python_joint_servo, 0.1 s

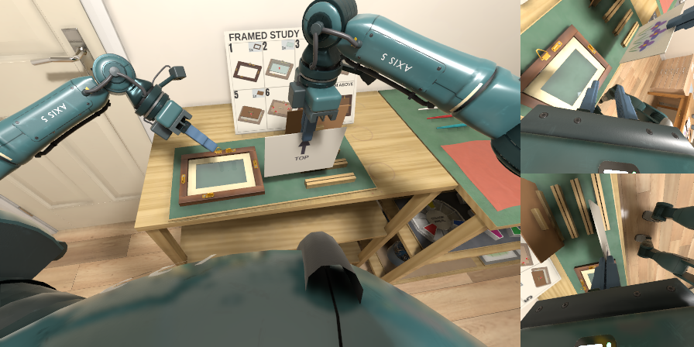R joints 85 9 -76 79 -97 102 134, 486 5 195, -1 0 -100, -92 -40 1, 1. L joints 39 61 -36 106 -77 75 -4, 444 217 159, 9 -67 -74, -60 -63 49, 30. Torso joints 395. Base. Head 13 51. Camera 103 17 517, 61 14 -78, 22 -97 0
right.servo_j([1.481, 0.164, -1.335, 1.371, -1.698, 1.775, 2.344])
right.gripper.move(0.001)
left.servo_j([0.684, 1.062, -0.625, 1.847, -1.347, 1.308, -0.078])
left.gripper.move(0.030)
torso.move(0.395)
base.move(0.000, 0.000, 0.000)
head.move(0.226, 0.888)

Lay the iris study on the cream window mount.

right.servo_j([1.482, 0.146, -1.332, 1.362, -1.693, 1.775, 2.355])
right.gripper.move(0.000)
left.servo_j([0.653, 1.076, -0.597, 1.930, -1.374, 1.230, -0.159])
